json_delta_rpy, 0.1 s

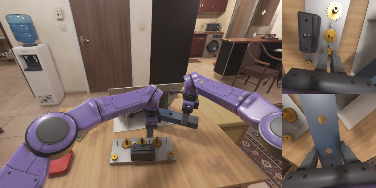R 643 -227 121, 0 0 -100, 93 -37 0, 62. L 566 -40 96, 1 0 -100, 100 4 1, 15. Base. Camera 126 0 568, 86 0 -50, 0 -100 0

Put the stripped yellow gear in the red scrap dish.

{"right": {"grip": 0.55}, "left": {"position": {"x": 3.1, "y": 20.7, "z": 3.8}, "rotation": {"roll": 0.7, "pitch": -2.5, "yaw": -6.8}, "grip": 0.00}}
